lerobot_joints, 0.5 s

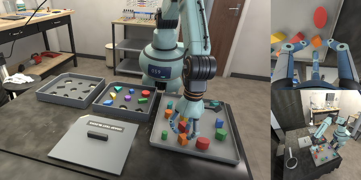R joints -17 50 73 -4 49 42, 566 185 820, 0 -1 -100, 93 -38 0, 39, tips 0 -28 147, 24 14 147, -24 13 146. Torso joints 265. Base. Camera 1091 143 1280, -83 -23 -51, -29 96 3
{"j1.pos": -17.5, "j2.pos": 50.4, "j3.pos": 73.1, "j4.pos": -4.0, "j5.pos": 48.6, "j6.pos": 42.2, "grip.pos": 28, "thumb_x.pos": 0.0, "thumb_y.pos": -28.3, "thumb_z.pos": 146.9, "index_x.pos": 24.0, "index_y.pos": 13.6, "index_z.pos": 146.6, "middle_x.pos": -23.7, "middle_y.pos": 13.3, "middle_z.pos": 146.4, "t1.pos": 265.0, "forward.pos": 0.0, "left.pos": 0.0, "turn_left.pos": 0.0}

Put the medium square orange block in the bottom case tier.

{"j1.pos": -17.4, "j2.pos": 51.2, "j3.pos": 73.2, "j4.pos": -3.9, "j5.pos": 47.4, "j6.pos": 42.1, "grip.pos": 28, "thumb_x.pos": 0.0, "thumb_y.pos": -28.3, "thumb_z.pos": 147.0, "index_x.pos": 24.7, "index_y.pos": 13.6, "index_z.pos": 146.2, "middle_x.pos": -24.2, "middle_y.pos": 13.6, "middle_z.pos": 146.0, "t1.pos": 265.0, "forward.pos": -0.2, "left.pos": 0.0, "turn_left.pos": 0.0}
